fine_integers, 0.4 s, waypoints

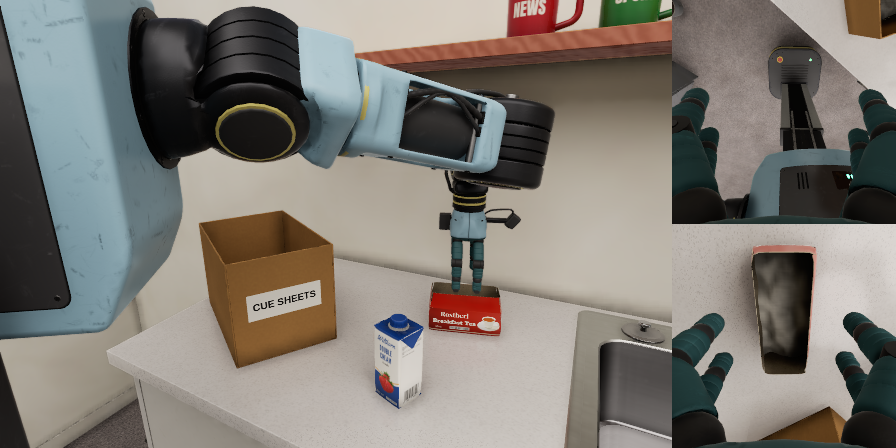R 443 -578 115, 0 0 -100, -94 33 0, 92, tips 19 -54 131, 19 54 131, -19 54 131, -19 -54 131. L 319 91 483, 0 0 -100, 0 -100 0, 112, tips 19 66 131, 19 -66 131, -19 -66 131, -19 66 131. Camera -282 -272 454, 95 -7 -29, -8 -100 -4
44347,-57834,11532,18116,-25639,56,9156,1858,-5404,13110,1857,5372,13090,-1857,5399,13100,-1857,-5383,13087,31899,9051,48350,-31411,-37,21,11170,1857,6610,13104,1857,-6614,13101,-1857,-6614,13101,-1857,6613,13102

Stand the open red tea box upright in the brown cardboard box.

44347,-57914,7117,18221,-25562,9,9203,1858,-5451,13078,1857,5408,13046,-1857,5423,13062,-1857,-5418,13081,31912,9037,48347,-31417,-33,0,11170,1857,6612,13103,1857,-6614,13101,-1857,-6614,13101,-1857,6615,13100
